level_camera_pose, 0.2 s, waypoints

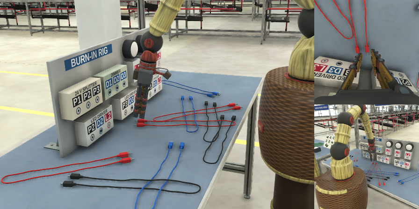R -86 493 1268, -21 98 2, -8 0 -100, 30. Camera 558, -1 35 94, 100 4 0
R479623567479598502492500400030

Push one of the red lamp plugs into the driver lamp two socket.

R481628567
